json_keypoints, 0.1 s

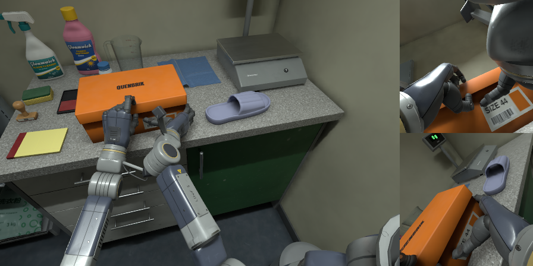R 664 -43 61, 90 34 -26, 33 -94 -9, 96, tips 14 -25 115, 21 120 115, 4 121 116, -13 122 112, -28 117 92. L 642 46 117, 92 -36 -16, -15 6 -99, 19, tips 16 -22 108, 17 -67 108, 6 -45 63, -10 -43 56, -22 -42 51. Camera 112 -19 523, 67 -17 -72, -24 -97 0
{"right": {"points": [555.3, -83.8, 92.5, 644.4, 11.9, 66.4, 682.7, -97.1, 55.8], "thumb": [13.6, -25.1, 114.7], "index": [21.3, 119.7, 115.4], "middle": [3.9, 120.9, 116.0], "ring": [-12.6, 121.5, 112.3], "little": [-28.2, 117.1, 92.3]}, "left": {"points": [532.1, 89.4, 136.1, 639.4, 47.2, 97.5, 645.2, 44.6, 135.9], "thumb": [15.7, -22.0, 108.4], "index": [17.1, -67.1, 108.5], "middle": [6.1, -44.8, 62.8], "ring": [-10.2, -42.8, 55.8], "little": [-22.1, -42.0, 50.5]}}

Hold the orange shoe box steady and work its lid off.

{"right": {"points": [553.9, -91.0, 93.9, 642.0, 6.0, 69.3, 681.5, -102.4, 57.4], "thumb": [14.1, -26.5, 114.3], "index": [20.7, 116.6, 116.9], "middle": [3.9, 121.2, 116.3], "little": [-28.4, 118.1, 91.8]}, "left": {"points": [533.3, 91.2, 133.0, 642.2, 48.7, 103.7, 645.3, 47.0, 126.9], "thumb": [18.5, -40.0, 99.8], "index": [20.3, -50.8, 99.6], "middle": [6.1, -44.9, 62.8], "ring": [-10.6, -42.3, 55.7], "little": [-21.4, -41.2, 51.3]}}
